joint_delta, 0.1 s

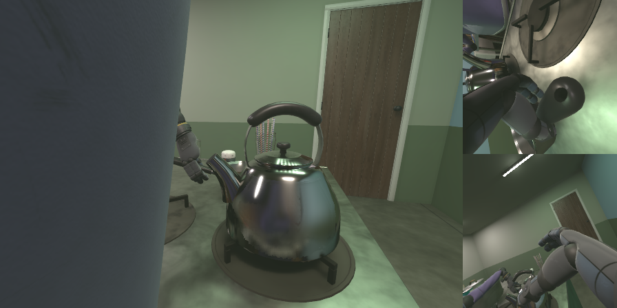R joints 51 25 -23 119 -88 51 -138, 452 -33 355, -36 91 -22, 82 41 39, 83, tips 17 -11 104, 26 92 107, 7 92 107. L joints 14 65 20 66 91 -95 -149, 430 644 60, 62 10 -78, 27 91 33, 53, tips 16 -5 106, 26 -74 107, 7 -74 107. Torso joints 259. Camera 215 82 247, 49 85 -22, 87 -50 0

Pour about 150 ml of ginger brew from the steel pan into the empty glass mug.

L420481571577498513554499t501499500i500500500m500500500
